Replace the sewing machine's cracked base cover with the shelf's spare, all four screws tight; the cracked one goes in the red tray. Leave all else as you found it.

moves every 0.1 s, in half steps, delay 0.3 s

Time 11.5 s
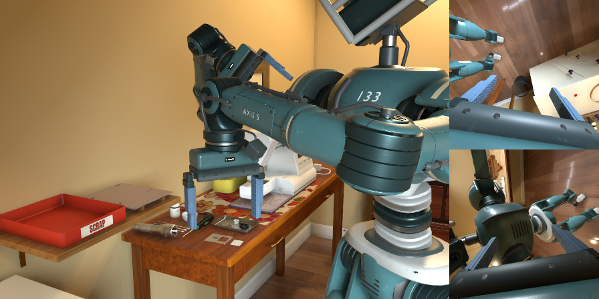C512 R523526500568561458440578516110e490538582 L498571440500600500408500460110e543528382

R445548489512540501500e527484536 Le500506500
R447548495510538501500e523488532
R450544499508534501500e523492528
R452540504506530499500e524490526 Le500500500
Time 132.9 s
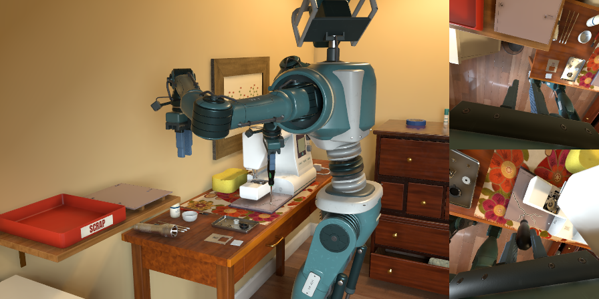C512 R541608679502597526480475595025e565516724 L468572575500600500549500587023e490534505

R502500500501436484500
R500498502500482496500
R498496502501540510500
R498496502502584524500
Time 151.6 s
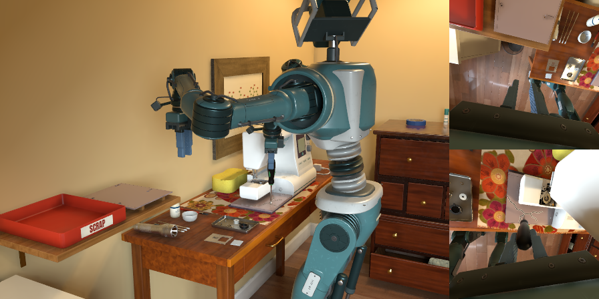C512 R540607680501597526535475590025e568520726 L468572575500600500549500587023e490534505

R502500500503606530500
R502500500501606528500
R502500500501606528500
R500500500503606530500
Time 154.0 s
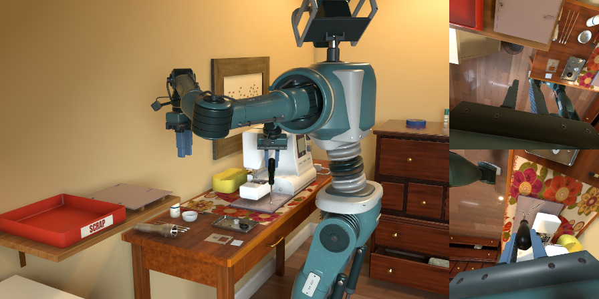C512 R541607679501596526400499507025e575544730 L468572575500600500549500587023e490534505

R500504500
R500508500
hold
hold
R500504502
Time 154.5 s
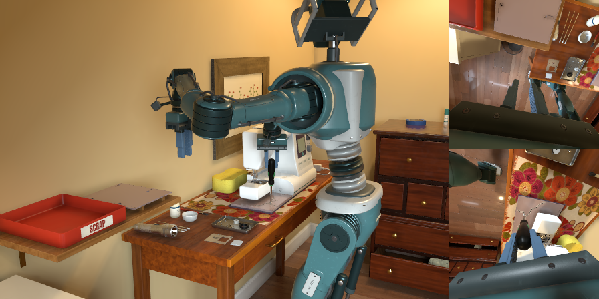C512 R541608679501596526400500507025e575545730 L468572575500600500549500587023e490534505

hold
R500504502498494498500
R500504502499456488500
R502504500498416478500e494480501
R502504500497398472500
R500504502497394470500
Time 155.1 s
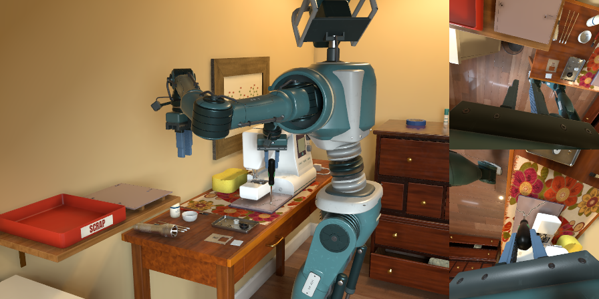C512 R541608679502596526400501501025e575544730 L468572575500600500549500587023e490534505

R500504502497392470500
R500504502497392470500e494476501
R502504502497392470500
R500504502497392470500
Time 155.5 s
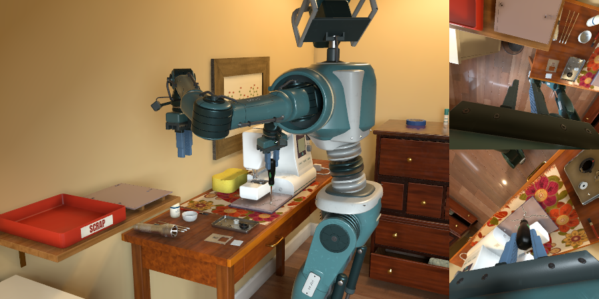C512 R541608679502596526428520433025e574539730 L468572575500600500549500587023e490534505

R500504502497392472500e494474499
R500504504497394470500
R500504504497394470500
R500504504497392470500
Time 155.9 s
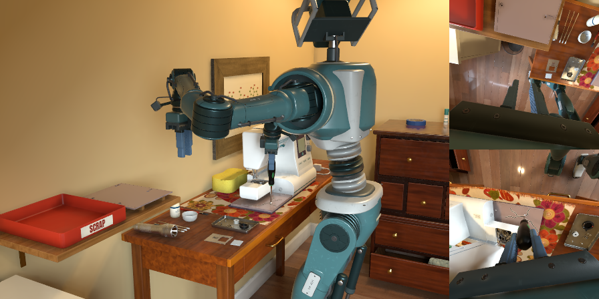C512 R541608679502596527503527404025e572534729 L468572575500600500549500587023e490534505

R500504502497392470500e494474499
R500504502497392470500
R498504502497392470500
R498504502497394470500
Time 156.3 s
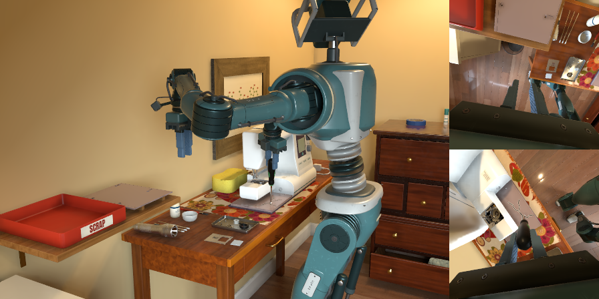C512 R541608680501596526569518430025e571530729 L468572575500600500549500587023e490534506

R498504502497394472500e491476493
R500504500497392472500
R498504500497392472500
R498504500497394470500
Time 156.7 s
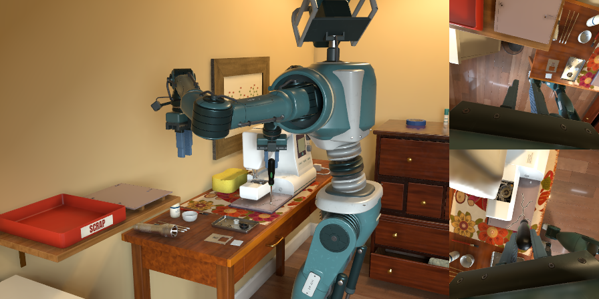C512 R541608680502597526599495511025e569524727 L468572575500600500549500587023e490534505

R498504500497394470500
R500504502497392472500e491476489
R500504500497392472500
R500504500499392472500
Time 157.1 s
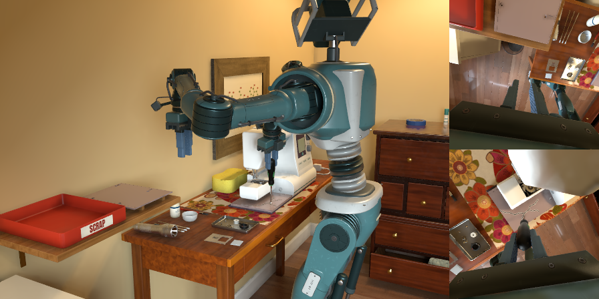C512 R540608679502597526566479572025e567520726 L468572575500600500549500587023e490534505

R500504500499394470500e496504498
R500504500497394470500
R500504502497392472500
R500504502498400474500
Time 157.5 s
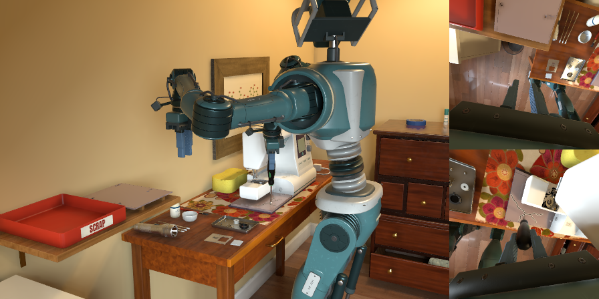C512 R541608679501596526479475594025e565516724 L468572575500600500549500587023e490534505

R500500500499438484500
R500496502500484496500
R500496502501540512500
R498496500502584524500
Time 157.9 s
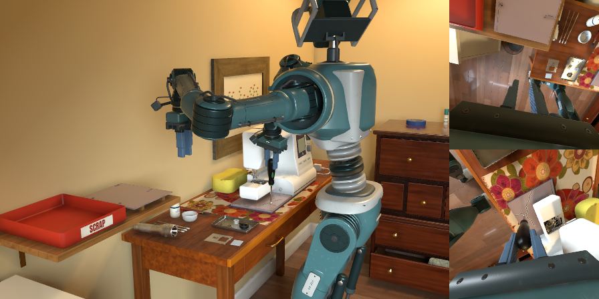C512 R541608679502597526418487555025e564514723 L468572575500600500549500587023e490534505

R500498500503602528500
R498500500503604528500
R500500500501606528500e509516509
R500500502501606530500
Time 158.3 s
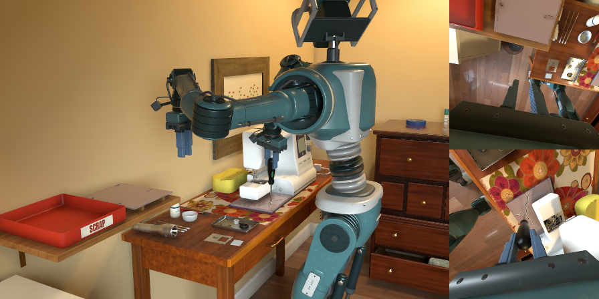C512 R540607679501597526446479581025e566517724 L468572575500600500549500587023e490534506

R500500502503606530500
R500500500503606528500
R500498500501606528500e511516509
R502500500501606530500
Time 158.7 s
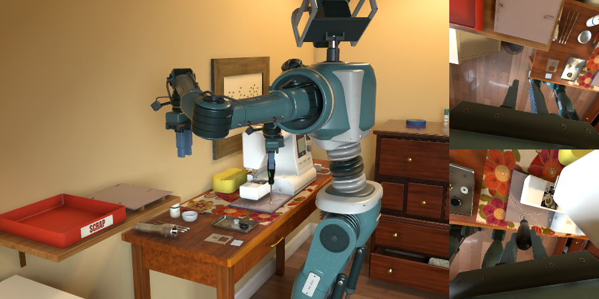C512 R540607680501597526525475593025e568521726 L468572575500600500549500587023e490534505

R502500500503606530500
R502500500503606528500
R500500500503606528500e507518505
R502500500503606530500 Le500496500
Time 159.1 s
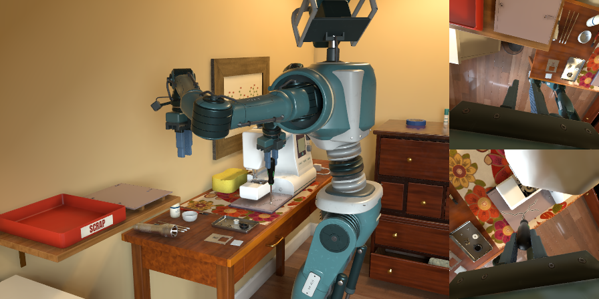C512 R541607680501597526588487545025e570526728 L468572575500600500549500587023e490534505

R502500500503606530500
R502500500501606530500
R502500500501606530500
R500500498503606528500e504518504
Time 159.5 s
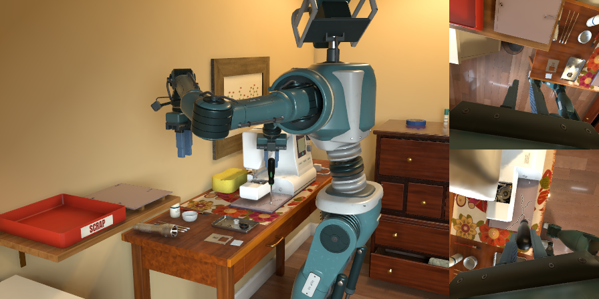C512 R541607680502596526594507468025e571530729 L468572575500600500549500587023e490534505

R500500498503606528500e498508498
R500500498503606528500
R500500498503606530500e504512504
R500500498503606530500
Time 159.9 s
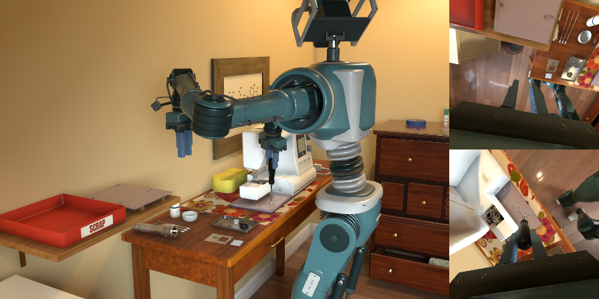C512 R541607680501597526548522415025e573534730 L468572575500600500549500587023e490534505

R500500498503606530500
R500500498503606528500
R500500498501606528500e506516501
R498500500501606530500
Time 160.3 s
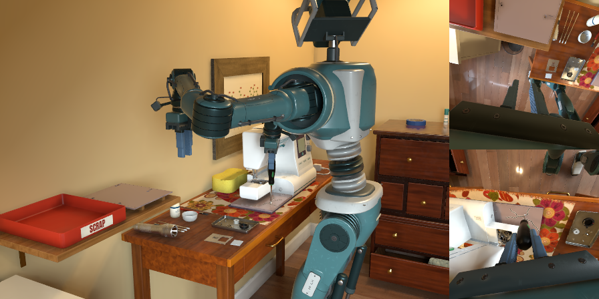C512 R541607679501597526459524412025e574538730 L468572575500600500549500587023e490534505

R498500500503606530500
R500500500502598526500
R500504500501560516500
R500508502501522506500
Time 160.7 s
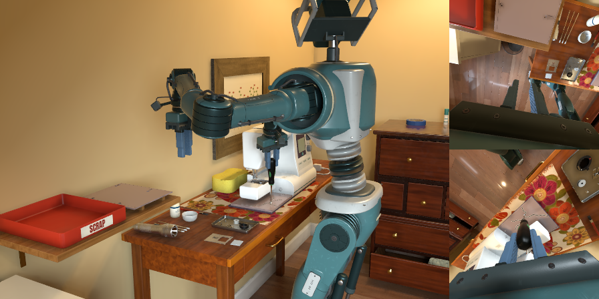C512 R541607679501597526405509470025e575543730 L468572575500600500549500587023e490534505

hold
hold
hold
R500504500499454488500e496486502
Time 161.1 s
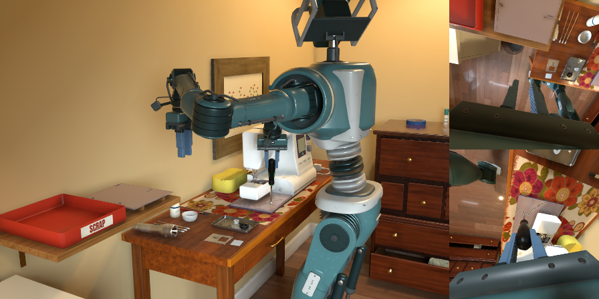C512 R541608679501597526400499507025e576545730 L468572575500600500549500587023e490534505

R500504500498410476500
R500504500497394470500
R500504502497392470500e494478501
R502504502497392472500
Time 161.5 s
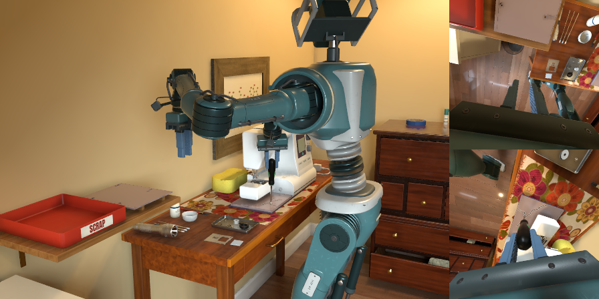C512 R541608679501596526403508476025e575543730 L468572575500600500549500587023e490534505

R502504502497392472500
R500504502497392470500e492474499
R500504502497392470500
R500504502497394472500
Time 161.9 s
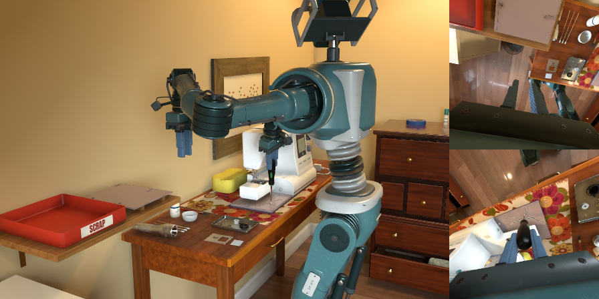C512 R541608679501596526454524415025e574538730 L468572575500600500549500587023e490534505

R500504502497394472500
R498504504497394470500e494474497 Le500500500
R498504504497392470500
R498504502497392470500
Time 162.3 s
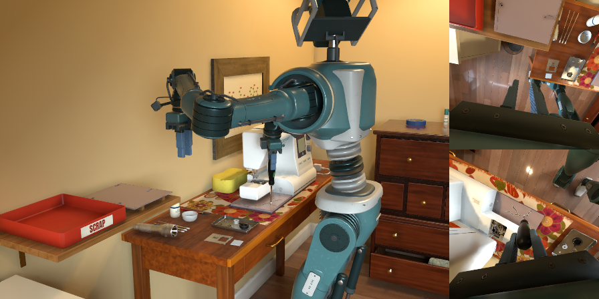C512 R541608679501596526534524409025e572533729 L468572575500600500549500587023e490534505

R500504502497394472500
R498504502497394472500e491474495
R498504502497394472500
R498504502497394472500
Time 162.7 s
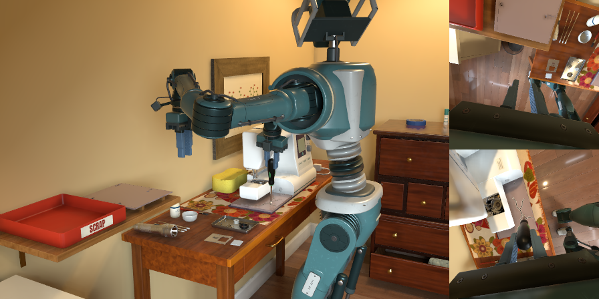C512 R541608680502597526592509463025e570528728 L468572575500600500549500587023e490534505

R498504500497394472500
R498504500497394470500
R498504500497392470500e489476491
R500504500497392472500
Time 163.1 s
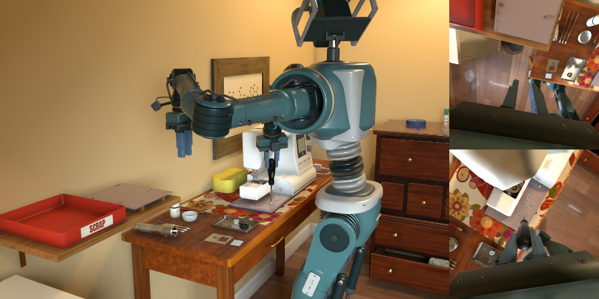C512 R541608680501597526595490531025e569524727 L468572575500600500549500587023e490534505

R500504500497394472500
R500504500499394472500
R498504500499394472500e487478489
R498504502497394472500e498494496
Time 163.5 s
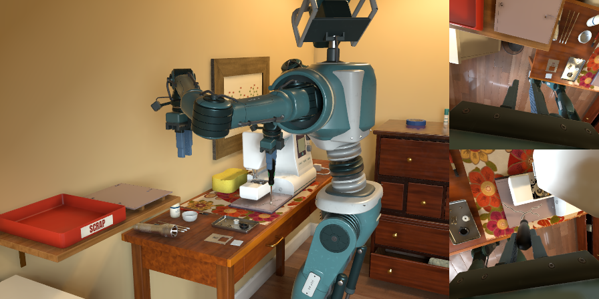C512 R541608679502597526530475592025e566518725 L468572575500600500549500587023e490534505

R500504502497394472500e502502502
R500504502497394472500
R500504500500400474500
R500500500501438484500
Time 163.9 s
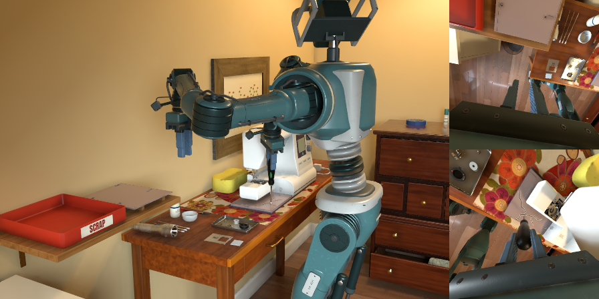C512 R541608679502597526459477588025e565516724 L468572575500600500549500587023e490534505

R498496502500486496500
R498496502501542512500
R500496500502584524500
R500498500503602528500
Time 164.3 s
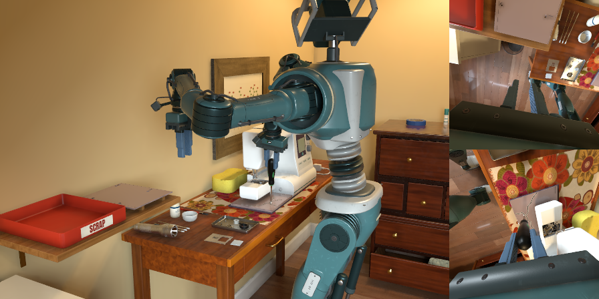C512 R541607679502597526416488553025e565514723 L468572575500600500549500587023e490534505

R498500500503606528500
R498500502503606530500
R500500502501606530500e513516511
R502498500501606530500
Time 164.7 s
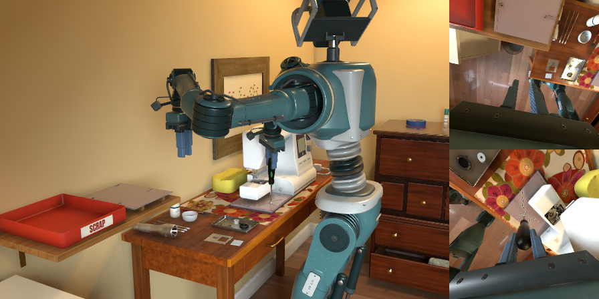C512 R541607679502597526464476590025e566517725 L468572575500600500549500587023e490534505

R502500500501606528500
R500500500501606528500
R500500502503606528500e507516505
R502500502503606530500
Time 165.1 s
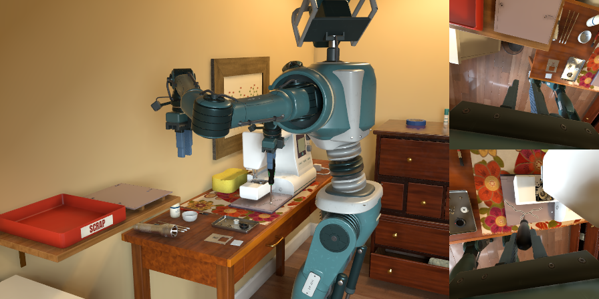C512 R541607680501597526553478582025e569523727 L468572575500600500549500587023e490534505

R502500500503606530500
R502500500501606528500
R500500500501606528500e509518505
R500500498503606530500
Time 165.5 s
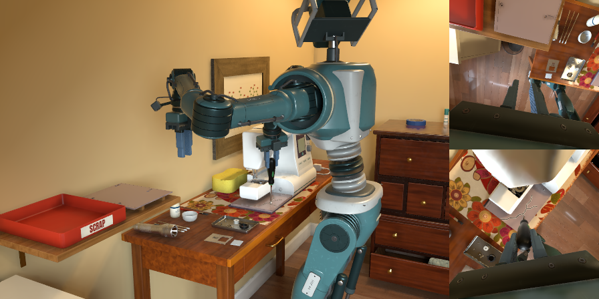C512 R541607680501597526598494517025e570527728 L468572575500600500549500587023e490534505

R502500498503606530500
R502500498503606528500e507518505
R502500500503606528500
R500500498503606530500e500508500
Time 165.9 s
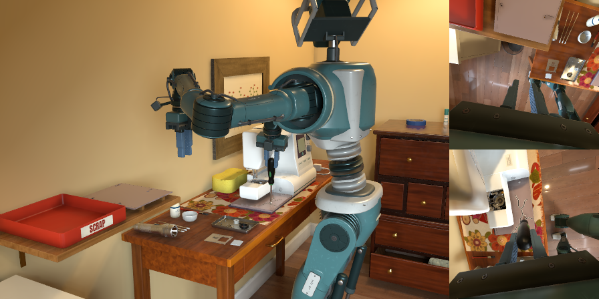C512 R541607680501597526585513450025e572530729 L468572575500600500549500587023e490534505

R500500498503606530500
R500498498503606528500
R500500498501606528500e506520501
R500500500501606530500
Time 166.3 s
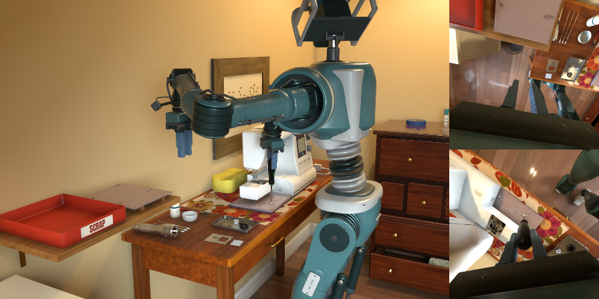C512 R541607679501596526509526404025e573535730 L468572575500600500549500587023e490533505

R500500498503606530500
R500500498503606528500e504522500
R498500498503606528500
R498500500503606528500
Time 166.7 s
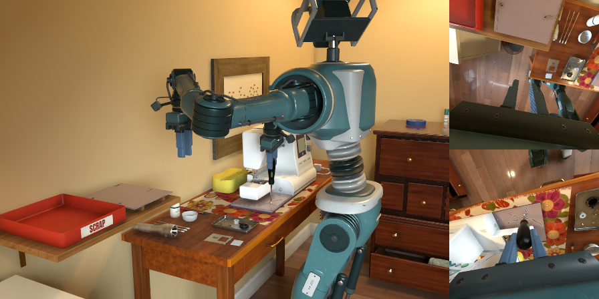C512 R541607679501597526441521422025e574538730 L468572575500600500549500587023e490534505

R500502500503598528500e504518498
R500504502502562518500
R500506502
hold
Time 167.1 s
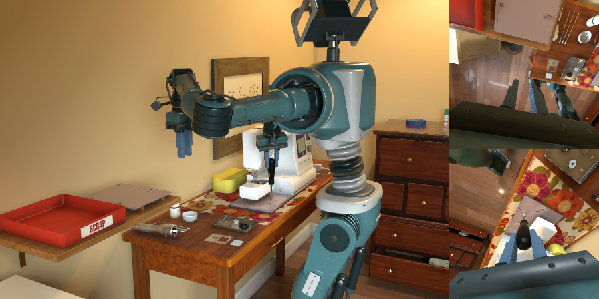C512 R541607679501596526400502498025e576544730 L468572575500600500549500587023e490534505

R500504500500500500500
hold
hold
R498504502
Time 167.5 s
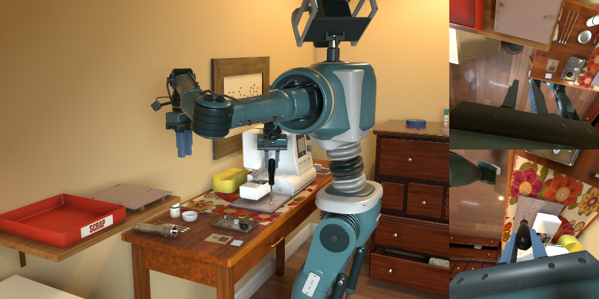C512 R541608679501597526400499507025e576545730 L468572575500600500549500587023e490534505

R498504502500492498500
R498504502499454488500
R500504502498414476500
R500504502497396472500e494478501
R502504502497392472500
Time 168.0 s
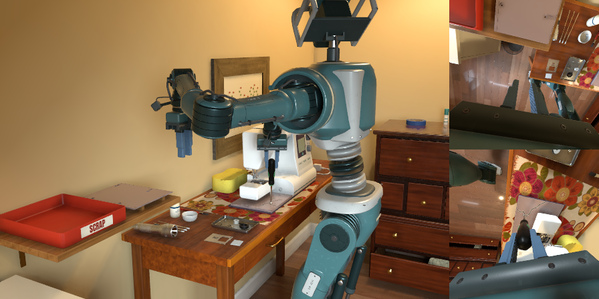C512 R541608679502596526400501501025e575544730 L468572575500600500549500587023e490534505

R500504502497392472500
R500504502497392472500e492476497
R500504502497392472500
R500504502497392472500
